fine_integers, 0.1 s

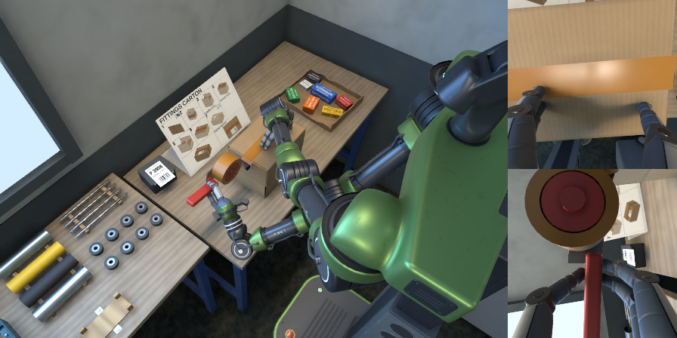R 606 81 273, 93 -35 -8, -7 6 -100, 16, tips 0 -16 145, 12 18 146, -12 15 146. L 581 -289 223, 14 -1 -99, -16 -99 -1, 126, tips 0 76 145, 12 -74 147, -12 -75 146. Base. Camera 66 544 1368, 35 -46 -82, -79 -61 1
60625,8052,27290,-10387,15534,-13986,1581,0,-1615,14462,1152,1839,14613,-1151,1513,14630,58070,-28864,22261,-31212,2523,-2193,12610,0,7560,14527,1152,-7398,14690,-1151,-7453,14584,0,0,0

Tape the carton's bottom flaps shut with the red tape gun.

60662,7960,27249,-10485,15526,-14035,99,0,1015,13167,1152,-723,13486,-1151,-580,13749,57918,-28753,21572,-31178,2541,-2154,12610,0,7628,14543,1151,-7325,14695,-1152,-6959,14883,0,-10,1
